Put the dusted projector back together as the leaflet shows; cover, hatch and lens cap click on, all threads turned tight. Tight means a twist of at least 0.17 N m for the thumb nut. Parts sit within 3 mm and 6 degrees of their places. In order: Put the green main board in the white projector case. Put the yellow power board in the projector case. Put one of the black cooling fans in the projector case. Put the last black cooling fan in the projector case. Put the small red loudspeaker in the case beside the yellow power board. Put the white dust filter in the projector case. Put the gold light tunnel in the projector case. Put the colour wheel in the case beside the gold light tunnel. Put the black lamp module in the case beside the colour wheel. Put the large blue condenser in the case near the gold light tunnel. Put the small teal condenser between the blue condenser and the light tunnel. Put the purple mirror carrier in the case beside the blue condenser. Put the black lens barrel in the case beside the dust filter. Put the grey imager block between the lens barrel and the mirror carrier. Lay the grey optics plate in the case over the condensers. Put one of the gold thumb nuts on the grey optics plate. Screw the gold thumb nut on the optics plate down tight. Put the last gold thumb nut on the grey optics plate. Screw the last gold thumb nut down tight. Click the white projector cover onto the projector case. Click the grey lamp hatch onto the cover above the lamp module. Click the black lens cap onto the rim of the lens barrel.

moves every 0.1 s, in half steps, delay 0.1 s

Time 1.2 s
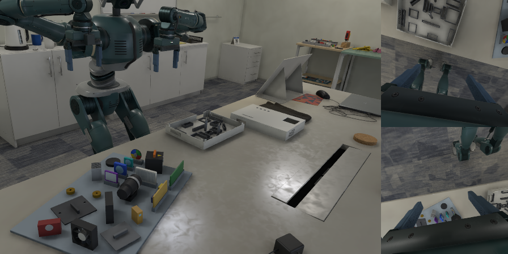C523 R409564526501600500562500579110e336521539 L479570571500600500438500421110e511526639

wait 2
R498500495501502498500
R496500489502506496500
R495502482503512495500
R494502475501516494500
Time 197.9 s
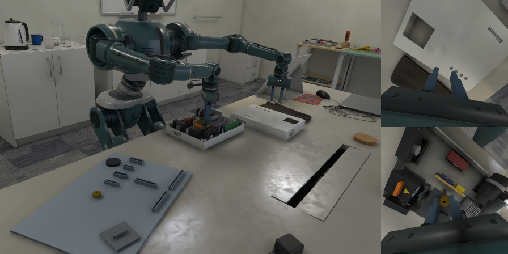C523 R529621567501600499488501599023e480557510 L618613619500600500405500531030e563552671

R499500502500508500500
R499500502500548500492
R500500500502588501500
R500500500502610501500e496518498
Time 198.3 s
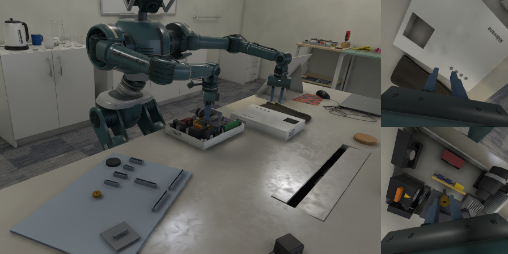C523 R529621567501600499510501600023e480557510 L618613619500600500405500531030e563552671

R500500500500616500500
R500500500500616500500
R502500501500616500500
R502500501500616500500
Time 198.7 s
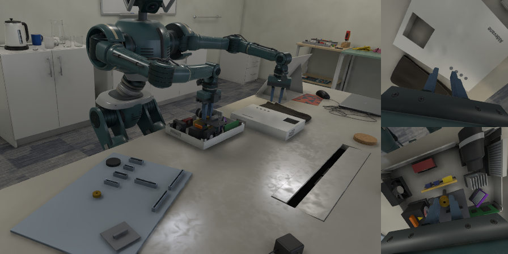C523 R528621567501600499580500561022e480560510 L618613619500600500405500531030e563552671

R502500501501616498500
R500500500501616498500
R500500500500614500500
R500500500500616500500
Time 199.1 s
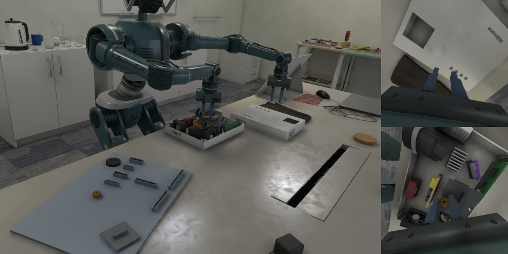C523 R528621567501600499598499483022e480562510 L618613619500600500405500531030e563552671

R502500501500616500500
R502500501500616500500e496520503
R502500501498616499500
R500500500498616499500
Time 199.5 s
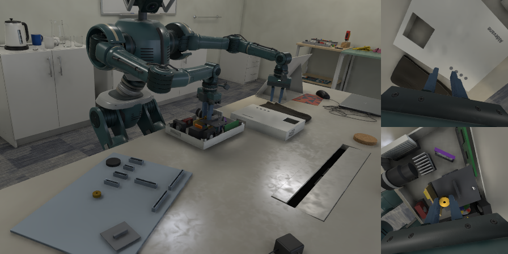C523 R528621567500600499553499415022e479565511 L618612619500600500405500531030e563552671

R500500500501616498500
R500500500501616498500
R500500500500616500500
R502500501500616500500
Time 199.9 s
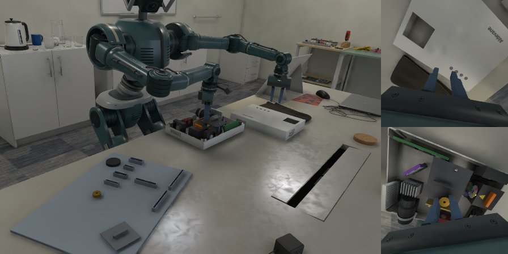C523 R528621567501600499473499404022e478568511 L618613619500600500405500531030e563552671

R502500501500616500500
R500500500500616500500e497526507
R500500500500608500500
R500500500500570500500
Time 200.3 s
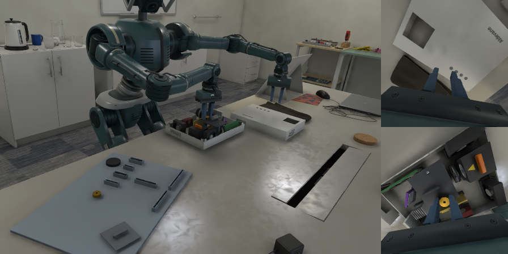C523 R528621567500600499411500454022e478573512 L618613619500600500405500531030e563552671

hold
hold
hold
R500500500500500500510
hold
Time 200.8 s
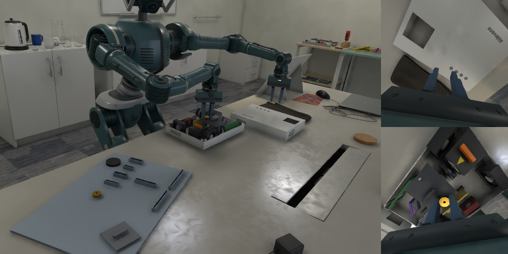C523 R528621567500600499404500474022e477575513 L618613619500600500405500531030e563552671

hold
hold
R500500500500474500500
R500500500500430500500
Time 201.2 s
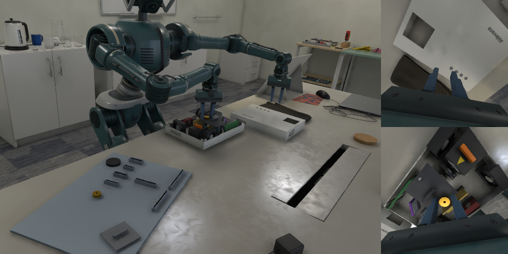C523 R528621568500600499404500474032e477575513 L618613619500600500405500531030e563552671

R500500500500398500500
R500498500500388500500
R500500500500386500500
R500500500500384500500
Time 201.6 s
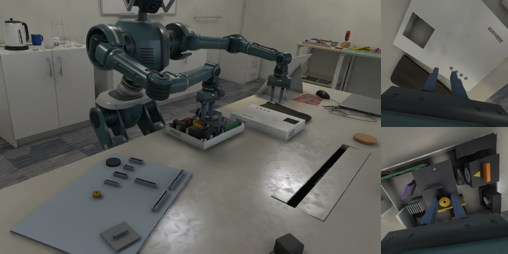C523 R528621568501600499437499422032e478571512 L618613619500600500405500531030e563552671

R500500500500384500500
R500500500500384500500
R500500500500384500500
R500500500500384500500
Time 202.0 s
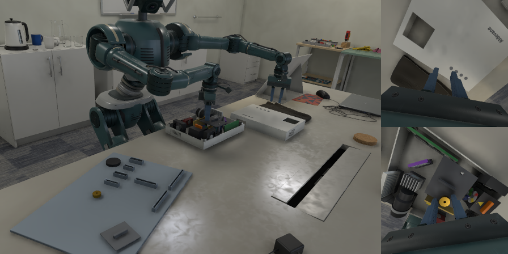C523 R528621568501600499515499401032e479567511 L618613619500600500405500531030e563552671

R500500500500384500500
R500500500500384500500
R500500500500384500500
R500500500500384500500
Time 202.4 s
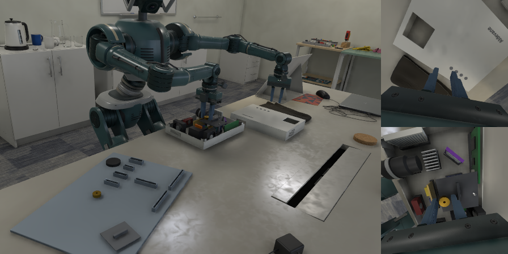C523 R529621567501600499583498444032e479563510 L618613619500600500405500531030e563552671

R500500500500384500500
R500500500500384500500
R500500500499386502500
R500500500500386500500
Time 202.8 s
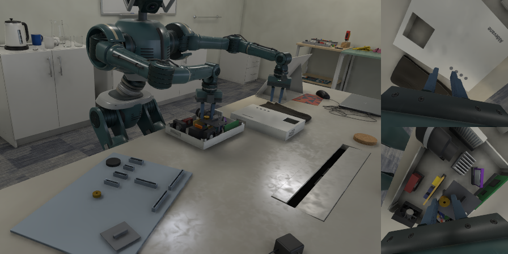C523 R528621567501600499597499524032e480561510 L618613619500600500405500531030e563552671

R502500501500384500500
R500500500500384500500
R500500500500384500500
R500500500500384500500
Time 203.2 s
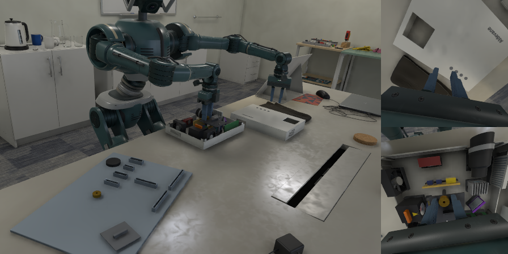C523 R529621567501600499549500587032e480558510 L618613619500600500405500531030e563552671

R500500500500408500500
R500500500500454500500
hold
hold
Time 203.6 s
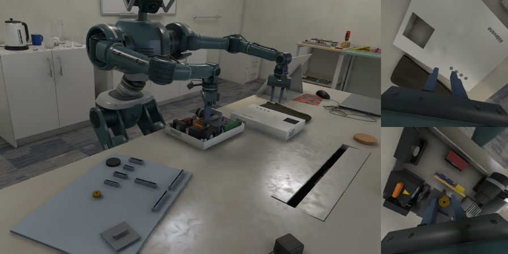C523 R529621567501600499488501599032e480557510 L618613619500600500405500531030e563552671

R500500500500500500492
hold
hold
R500500500500500500492
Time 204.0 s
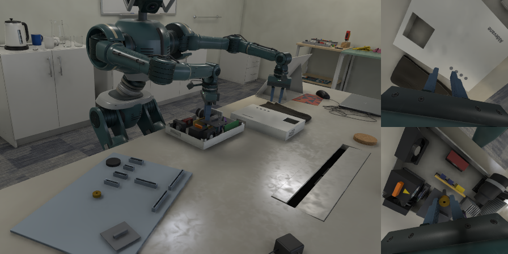C523 R529621567501600499488501599024e480557510 L618613619500600500405500531030e563552671

hold
R499500502500500500492
R499500502500526500500
R500500500500570500500
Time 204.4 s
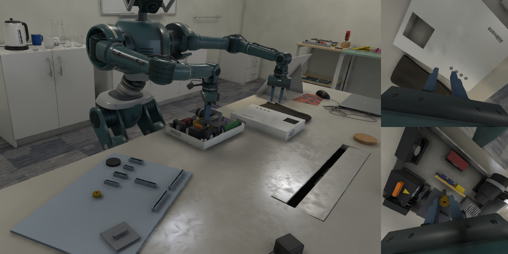C523 R529621567501600499488501599023e480557510 L618613619500600500405500531030e563552671

R500500500500602500500
R500500500500612500500
R499500502500614500500e499516502
R499500502500616500500
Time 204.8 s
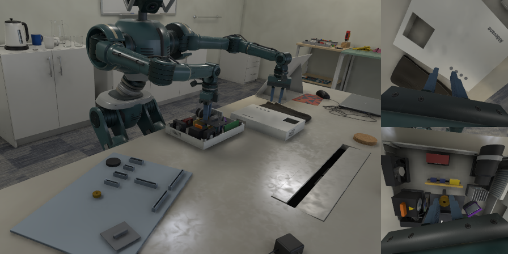C523 R529621567501600499548500588023e480558510 L618613619500600500405500531030e563552671

R499500502500616500500
R499500502500616500500
R499500502500616500500
R501500503500616500500
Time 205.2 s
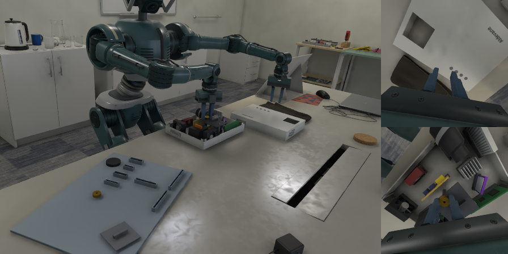C523 R529621567501600498597499524023e480561510 L618613619500600500405500531030e563552671

R502500501501616498500
R502500501501616498500
R502500501501614498500
R502500501501616498500e496522503
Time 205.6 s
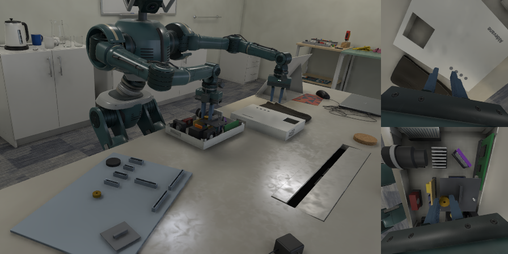C523 R528621567501600498583499444023e479563510 L618613619500600500405500531030e563552671

R502500501501616498500
R502500501501616498500
R502500501500616500500
R502498501500616500500
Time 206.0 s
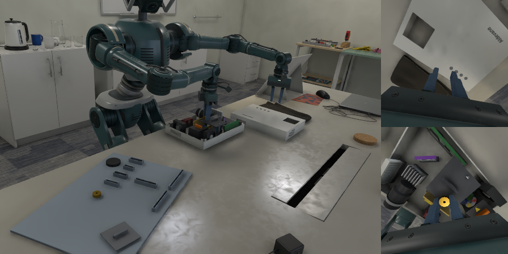C523 R528622567501600499515499401023e479567511 L618613619500600500405500531030e563552671

R502498501501616498500
R502498501501614498500
R503498499501614498500
R503498499500616500500
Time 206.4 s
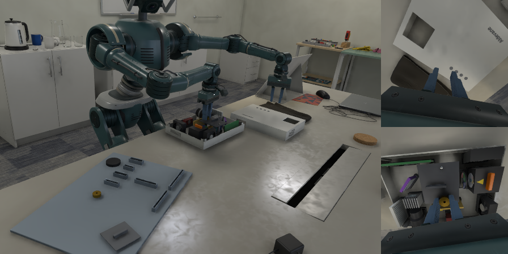C523 R528622568500600499437499422023e478571512 L618613619500600500405500531030e563552671

R503498499500592500500
R503498499500548500500
hold
hold
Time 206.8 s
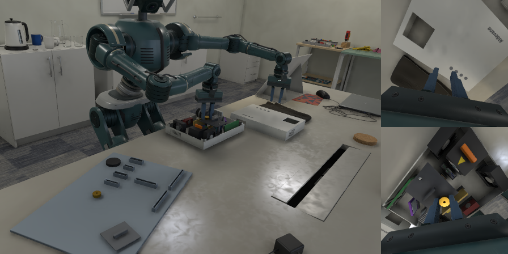C523 R528622568500600499404500473023e478574512 L618613619500600500405500531030e563552671

R501498498498498499510
R501498498498498499509
hold
hold
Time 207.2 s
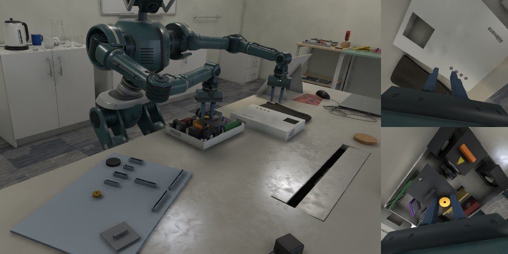C523 R529621567500600498403500474032e478574512 L618613619500600500405500531030e563552671

R500502500500492500500
R500502500500454500500
R500500500500412500500
R500500500500388500500
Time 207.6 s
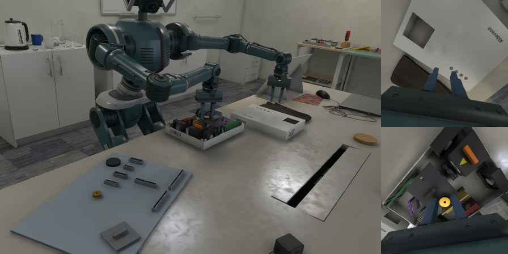C523 R529621567501600498408500462032e478573512 L618613619500600500405500531030e563552671

R500500500500386500500
R499500502500384500500
R500500500500386500500
R500500500499386502500
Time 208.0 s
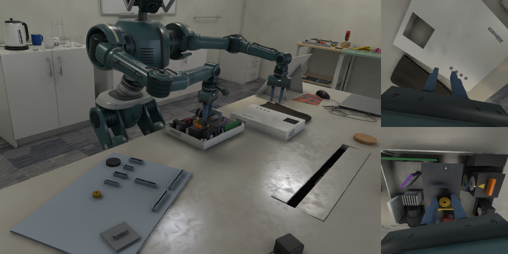C523 R529621567501600498464499407032e478568511 L618613619500600500405500531030e563552671

R500500500499386502500e503488499
R499500502500384500500
R500500500502384501500
R500500500500384500500
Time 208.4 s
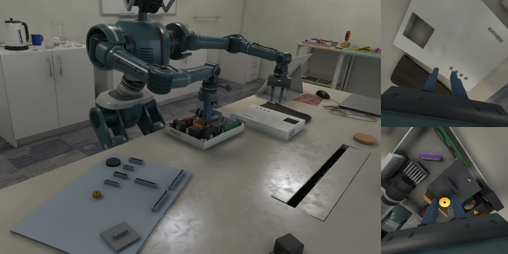C523 R529621568501600498544498410032e479565511 L618613619500600500405500531030e563552671

R500500500500384500500
R499500502500384500500
R501500498500384500500
R500500500500384500500
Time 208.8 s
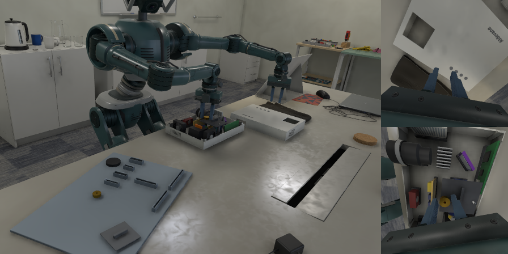C523 R528622568501600499596499472032e479562510 L618613619500600500405500531030e563552671

R500500500499384502500
R500500500499384502500
R500500500500384500500
R500500500500384500500
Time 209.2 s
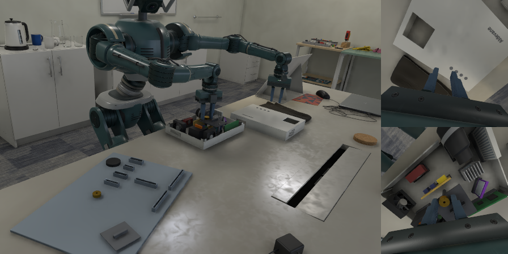C523 R529621567501600499585500552032e480560510 L618613619500600500405500531030e563552671

R500500500500386500500
R500500500500386500500
R500500500500392500500
R500500500500430500500
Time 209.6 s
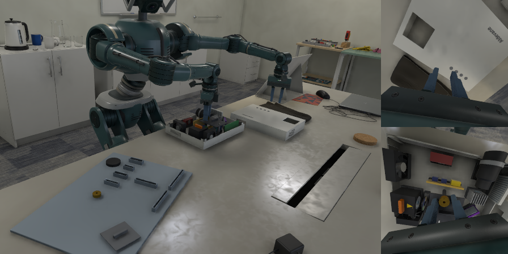C523 R529622567501600499519501598032e480558510 L618613619500600500405500531030e563552671

hold
hold
R500500500500500500492
hold
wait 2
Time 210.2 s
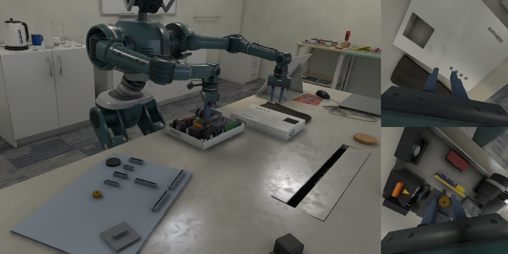C523 R529622567501600499488501599032e480557510 L618613619500600500405500531030e563552671

hold
R499500502500500500492
hold
hold
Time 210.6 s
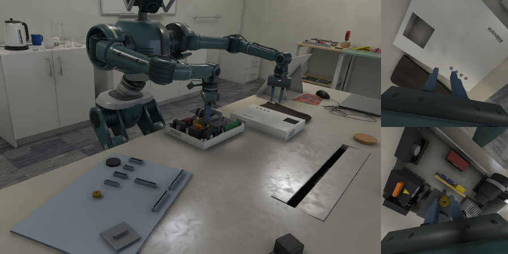C523 R529622567501600499488501599024e480557510 L618613619500600500405500531030e563552671

R500500500500508500500
R500500500500546500500
R500500500500588500500
R499500502500610500500
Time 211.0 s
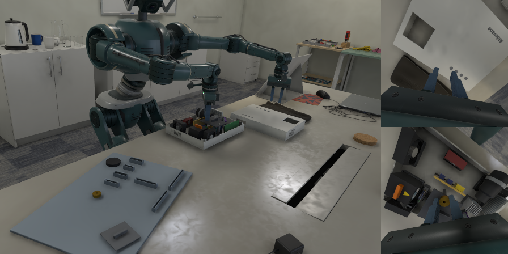C523 R529622567501600499501501600024e480557510 L618613619500600500405500531030e563552671

R499500502500614500500
R499500502500616500500
R499500502500616500500e497520501
R499500502500616500500
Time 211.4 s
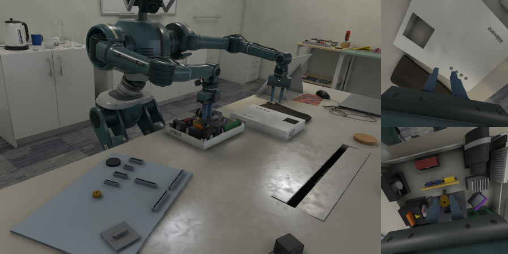C523 R529622567501600499573500569024e480559510 L618613619500600500405500531030e563552671

R499500502501616498500
R501500503501614498500
R502500501501616498500
R502500501501616498500
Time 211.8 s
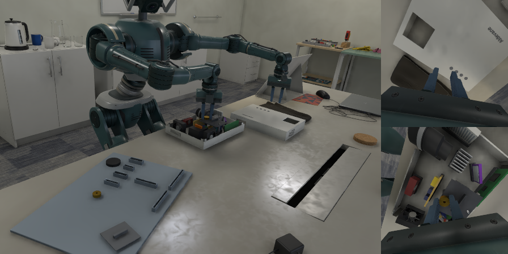C523 R528622567501600498600499493024e480562510 L618613619500600500405500531030e563552671

R502500501501616498500
R502500501501616498500
R502500501501616498500
R502500501501616498500
